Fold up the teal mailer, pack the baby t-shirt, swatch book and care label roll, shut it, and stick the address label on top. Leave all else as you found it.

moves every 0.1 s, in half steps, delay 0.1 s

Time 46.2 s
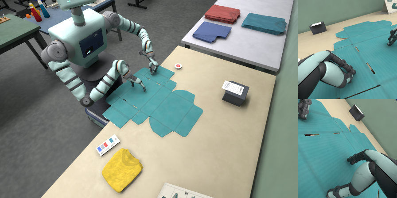C552 R475697425505600498591495460080t519494603i518588605m504590605e398683392 L500697461472585455416501554000t513461600i521457606m505468599e477670566

Rt498499500
Rt496499500m500497501
Lt496504501
Rt498499500
Lt496504500
Rm500497500
Rt496499499
Lm496490507
hold
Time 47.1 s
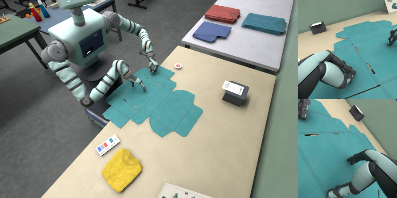C552 R475697425505600498591495460080t519494603i518588605m504590605e398683392 L500697461472585455416501554000t514462599i521458606m505469599e477670566

hold
Rt499499500
Rt498500500 Li500501500
Rt497500500 Lt495504501
Rt499499500 Li500501500
Rt498499500 Li500501500
Rt497500500
Rt499499500
Rt498499500 Li499501500
Rt497500500
Rt499499500
Rt498499500
Rt496500500m500496502
Rt499499500
Rt498499500 Lm495490507
R496496498t496499500 L499486497t496505500i500499500m496488507
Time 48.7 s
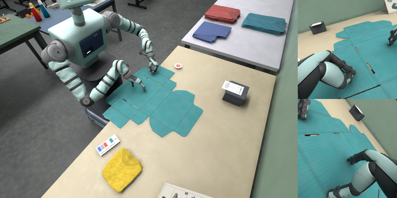C552 R475697425505600498591495460080t519494603i518588605m504590606e398683392 L500697461472585455416501554000t514462599i521457606m505469599e477670566

R496482498t499499500 L505464494t495510501i500495501m495485507
R500478496500506500500t499500500m500498500 L532460488504506502500t495514502i501490503m496483506
R503486495500516500500t497497501m500502499e512500517 L565474489510514502500t498511503i500490502m498489502
R503496493500522500500t497496501m500503499e511504523 L585484489512518503500t501506502i500491501m500493500
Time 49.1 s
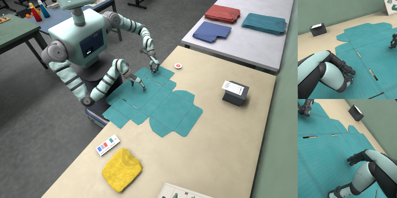C552 R475695425504600498591496459080t517493603i518588605m504586607e399684393 L502693460471585455416500554000t510468600i520457606m501457605e482666565

R503498493500524500500m500503499e511508527 L592486488514518504500t502502502i499492501
R503498493502526501500t498498499e512508532 L590488487514518504500t502499501i500493500m501499499
R504498491501524503500 L588490486512518503500i499494500m501500500
R501502494500516500500 L585500485512518503500t501498501i499496500m501500500
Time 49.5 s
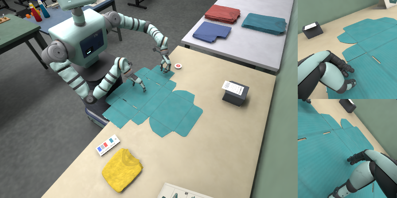C552 R477695423503600498581497442080t514490603i518588605m504589606e401686400 L523690458462588470426490566014t510476603i519449608m501448606e494656555

R499510497 L580516480513518501500i499496499m501500500
R498508499 L552526484509512500500t501499501m502500500
L513528495504504500500i500498499
L490520506t501499501i500502498
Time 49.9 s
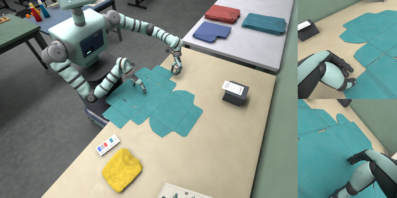C552 R478697422503600498577497436080t512489603i518588605m504590605e402686402 L540693454457588482435483574014t511474604i518447607m502448606e500655539

L483508512
R497498501500498500500 L481500517501496498500
R498500499500494500500 L482500520500494500500
R498498499500490500500 L483500523500492500500
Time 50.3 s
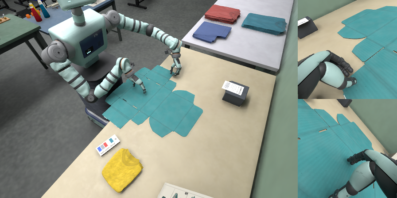C552 R477697423503600498578497437080t512489603i518588605m504590605e401686402 L537696457457589482434483573012t512473605i518449605m503448606e498656542

R498496499500490500500 L484498521500490500500
R498496499500492500500 L484498519500490500500m500499500
R498498499500492500500 L486498516500492500500t501498500i500501500m500502500
R497502501 L491498509t501494500i500504500m500501500
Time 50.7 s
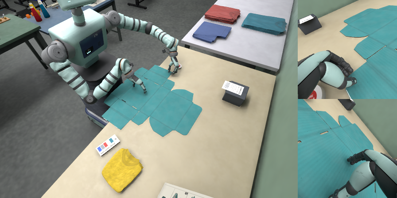C552 R478697423503600498582497442080t512489603i518588605m504590605e401685398 L534696461459589479429483569012t512473605i518449605m503449605e496655549

R496506500
R496506498 Lt500494500i500505500m500499500
Lt500495500i500505500
Rt500501501 Lt500495500i500505500
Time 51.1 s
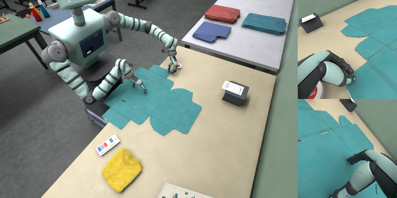C552 R477697423503600498583496444080t513489603i518588605m504590605e401685397 L534696463459589478428483567004t513468605i518453605m503449605e496655551

Lt500495498i499503499m500502499
Lt500492497i499505498m500504499
Lt500494498i499504499
L498494499t501496499i500503499m500503500
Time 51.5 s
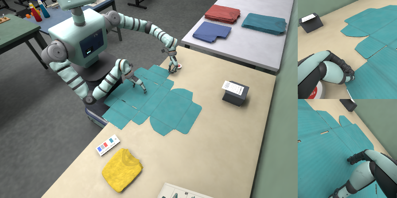C552 R477697423503600498583497444080t513489603i518588605m504590605e401685397 L534696463459589478428483567000t512463604i518456605m503450605e496655551

Rt501501500m499500500 L502476496t501497499
L507458490499498502500
Rt501502500 L521458474489494510500
R498502499499500497500 L535466459477490520500
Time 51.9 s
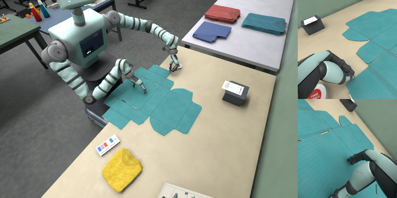C552 R477697423503600498583497444080t513489603i518588605m504590605e401685397 L535691461458588476428483567000t512463604i518456605m503453605e497653550

R496500500494500490500 L545476446468486529500
R493500501487500481500 L553486439462484533500
R495500502483500474500t500503501e487494472 L554496437457484535500
R495500502483500474500 L549506439457482535500
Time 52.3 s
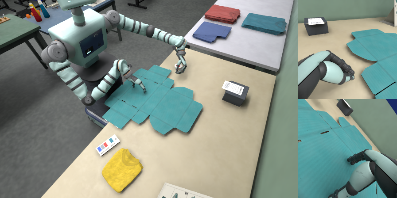C552 R477697423513599492582485445080t513489603i518588605m503590605e399685395 L546686448443566452425482564000t512463604i518456605m503453605e499656537

R492500503483500474500t501505501 L538514447461484530500
R492500503483500474500t501506501 L521514450468486525500
R495500502483500474500t501507501m501499501 L482508434482490514500
R495500502485500475500t500505501e495490482 L448500418494496504500
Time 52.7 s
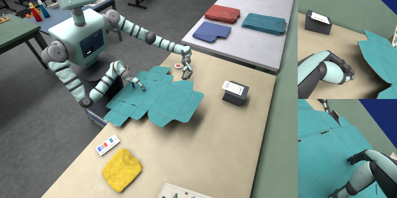C552 R477696423531593479577463449080t513490603i518588605m503590605e396684391 L552688435437537432423482561000t512463604i518456605m503453605e499659517

R496502500490500484500 L439486418
R501502498497500496500 L444472427
R504504495509500513500 L451444448499506497500
R507504494517500526500 L455420472498514495500
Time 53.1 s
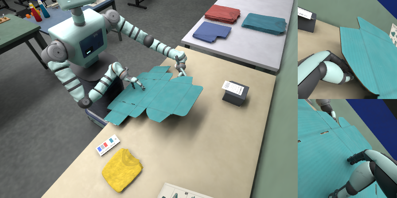C552 R476696423537590476575456450080t513491603i518588605m503590606e395684390 L540684418437536431423482561000t512463604i518456605m503453605e496663513

R507506494520500532500e515502516 L451428497499516493500
R506508496522500533500e518500517 L440448514498518490500
R506508496523500535500t499497500m502495501e518502522 L434464522499524484500
R504508497525498532500t499495500m503493502e517502521 L430476522500530476500
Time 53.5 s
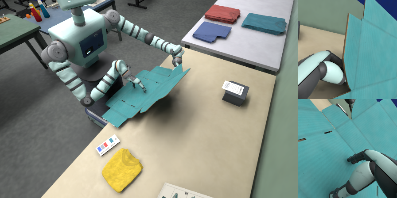C552 R477697422516598489581481445080t513495604i518588605m501594604e398684393 L529670419432540439430488571000t510461603i518456605m503453605e498662519

R499506497535498510500m504492502e492502494 L426488521501536474500t503493498i499506498m500502499
R496502494545502488500t500498500 L426498521502538477500t503498500i500503499m500501500
R494498493550502477500t501499500 L429512520503530479500
R494500495551502476500t501500500 L434526522504520478500
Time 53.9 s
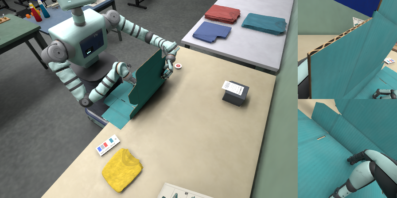C552 R477697422514598517582498442080t512490603i518588605m504588605e396685393 L513670424427554458449499586000t511461604i518456606m503453605e497662524

R495502496551502476500 L440540518506518478500i499504499
R495502496551502476500m499499501 L445550514507518477500
R495502496551504476500e434512491 L453556507507518475500
R495504496551504476500m499500501 L469556501507518475500t501499499
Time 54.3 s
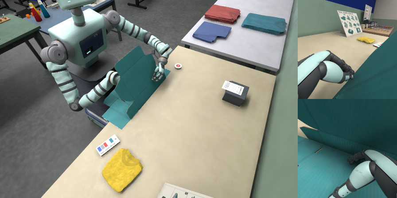C552 R477696422533580550581503441080t513489603i518588605m506587605e381688388 L500680428434568470462503592000t512461604i518455606m503453605e495666529

R497504496549502475500m498500501 L516526490496508485500
R497504496547502476500 L562494485486494496500t501495497i500507497m500503498
R499504497531502486500m497501500 L582486494483488503500t501498499i500503498m500501499
L583494511485490504500i500502499m500501500
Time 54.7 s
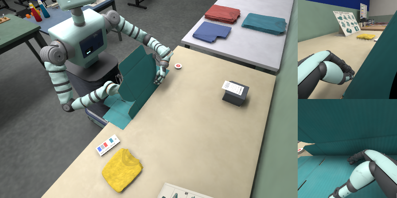C552 R477695422547552572581507442080t513490603i518588605m506588606e368691389 L507685426439573468465511593000t511461603i518457605m503454604e494668526

Rm497502500 L581504520485490504500t501499500
Rm496502500 L582514523488490501500
Rm496503499 L582524523506494483500
Rm495503499 L580528522524496463500
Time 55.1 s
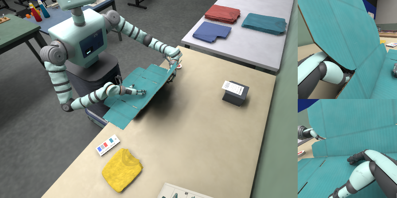C552 R477695422548550572581508442080t513489603i518588605m506588606e367691390 L523686429439568459459518590000t511462603i518456605m503454605e494668523

L564520519533492454500
Rm495503499 L537510520533490454500
Rm495504499 L488500530519494469500
R498502499m494504499 L444490540503500488500
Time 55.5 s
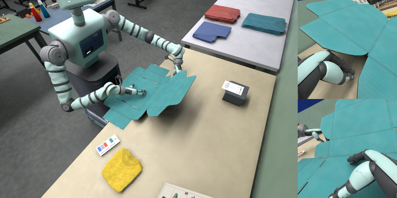C552 R477695422548550573581508442080t513489603i518588605m505588605e367691390 L538692434466590473460511591000t511462604i518456605m503454605e498661523

L421484536495508497500
L416482524489512499500t502498499
L417484503484512501500
Rm495504500 L422486483481512502500
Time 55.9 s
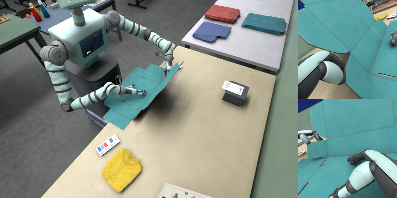C552 R477695422548550573581507442080t513489603i518588605m504589605e367691389 L521689441470591471465517592000t511462603i518456605m503454605e495664539

L429490458482512500500e476536484
Rm495503500 L442490449484510501500e482534467
L488476492488506503500
Rm495500501 L533464547489502504500
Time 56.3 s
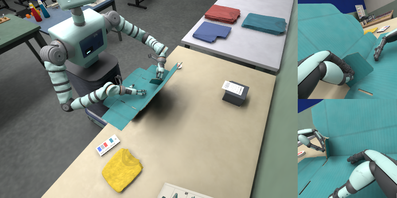C552 R477695422548550572581507442080t513489603i518588605m504593605e367691389 L508687434467587463472529591000t511462603i518456605m503455605e490671538

Rm495499501 L547456578488502503500
L540454579488502501500
Rm495498500 L522470548494500499500
L506488516
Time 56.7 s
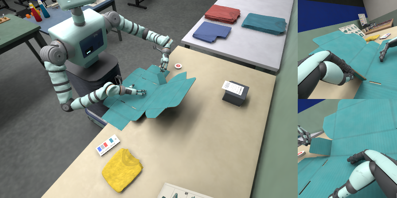C552 R477695422548550572581507441080t513489603i518588605m503592605e367691389 L516679447466583456472535589000t511462603i518456605m503454605e490668548

Rm495497500
Rm495497501
Rm495496501 L498500499
R499506502 L498502499
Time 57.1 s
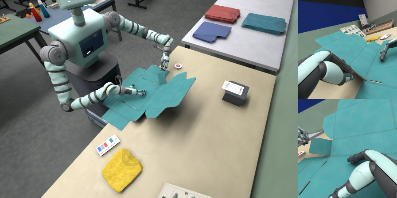C552 R477695422548550572581507442080t513489603i518588605m503592605e367691389 L517678449466583456472536589000t511462603i518456605m503454605e490667550

R499508502e498482504 Le489496490
Rm495495501e494468508 Le484486488
Re494460508 Le481480489
Re497462507 Le482480487
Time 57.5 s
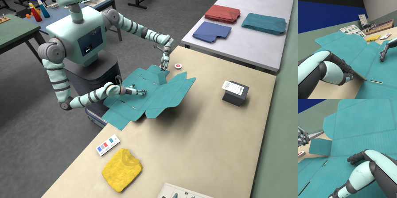C552 R477695422548550572581507441080t513489603i518588605m503591605e366688390 L517678449466583456472536589000t511462603i518456605m503454605e488665549

R496506503m496495501e497464507 L500498500e484478488
Re499468506 Le487482490
R498504504e501478503 L497496501e490486493
Rm497494501e504488502 Le495492496
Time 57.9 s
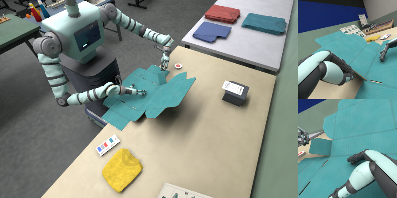C552 R477695422548550572581507442080t513489603i518588605m503592605e364680392 L517678449466583456472536589000t511462603i518456605m503454605e484661547

R497506501 L498498499
Rm497493501
hold
hold
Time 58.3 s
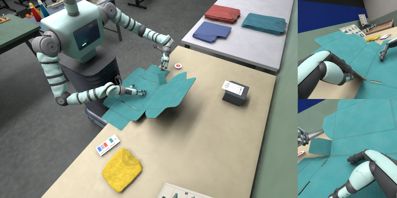C552 R477695422548550572581507441080t513489603i518588605m504591605e364678392 L517678449466583456472536589000t511462603i518456605m503454605e483660546

R498482504m496493501 L490490531
R499462502500498504500 L480490557
R505458494492488503500m499499500 L478504556495502496500
R509470485481476502500m502504500 L480520543492502494500
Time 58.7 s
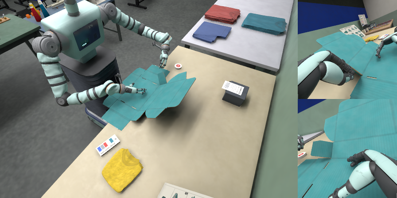C552 R478690422546551573582508443080t513489603i518588605m500584606e365678391 L515677457467583455472537589000t511462603i518456605m503454605e481660553

R513478477471466502500m503505499 L474528541490504493500
R514482476463460503500 L465530546487504490500
R510484483462458500500 L456526550487504490500
R505488489462458500500 L449520551487504490500
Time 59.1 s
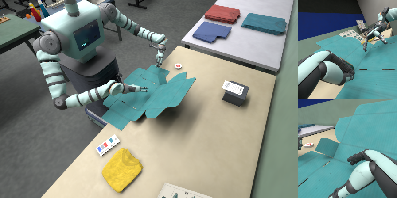C552 R480687417526569568594498466080t513489603i518588605m503589605e374665376 L509684467471581449477546586000t511462603i518456605m503454605e471665561

R503492493461458497500 L448518549487504490500
R503496495462456496500e538462485 L447516546487504490500
R502498496462456496500 L446516545489504490500
R499500497462458496500 L444518544489504490500
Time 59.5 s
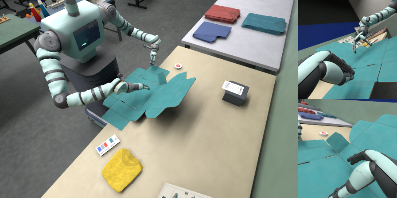C552 R481687415508586551600491500080t513489603i518588605m503589605e383653369 L498688477476578442483556581000t511462603i518456605m503454605e455670570

R498500499463458494500 L445520542487504490500t501498500
R498498499461456493500 L444524540485506489500t501498500
R499498497462456491500 L448532535485506489500t501498499
R501496498464458492500 L454538532485504489500
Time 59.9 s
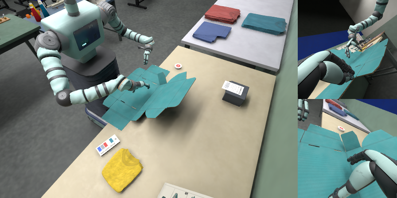C552 R480688413500597524593491536080t513489603i518588605m503589605e390647368 L486694487481573435491565575000t511462604i518456605m503454605e438673575

R502494496468462492500 L463544522487504490500
R501496494475468493500 L473548510487504490500
R500524496484482497500 L468560478487504485500
R498550499494494499500 L458568449487502481500
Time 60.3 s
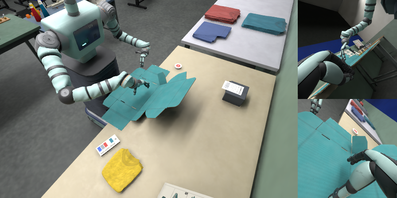C552 R481688412502600503580497560080t513489603i518588605m503589605e395643369 L479705490486567427499573568000t511462603i518456605m503454605e426676572

R498548499 L450558428490498484500
R498534499 L446540417492496489500
R497516501 L444520412494494495500e468516452
Rm500500501 L447506411496494498500e487508476
